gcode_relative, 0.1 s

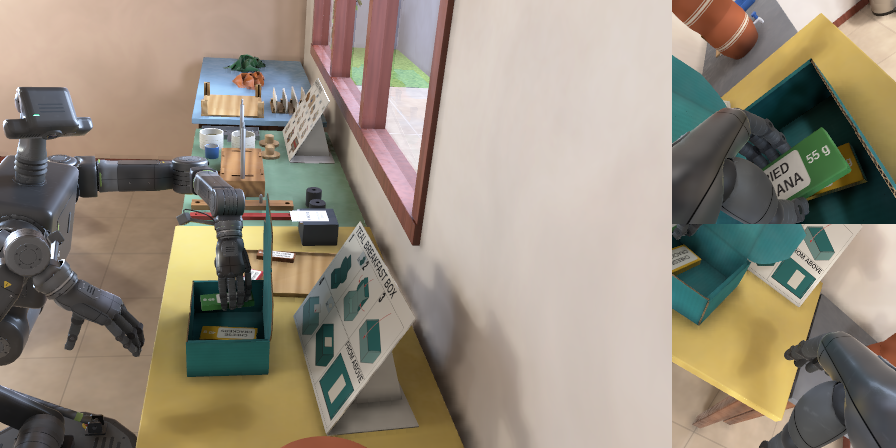R 274 -416 195, 0 0 -100, 100 0 0, 96, tips 15 -12 123, 21 106 124, 4 106 125, -13 107 122, -28 104 102. L 489 -119 104, 3 -2 -100, -9 100 -2, 45, tips 15 -16 125, 21 -76 126, 4 -76 125, -12 -76 122, -27 -72 109. Base. Camera 504 -1443 925, 15 89 -42, 99 -14 7

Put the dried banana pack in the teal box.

T2 G91 G1 X0.8 Y-2.8 Z-14.3 A0.2 B0.7 C-1.7 S29.9
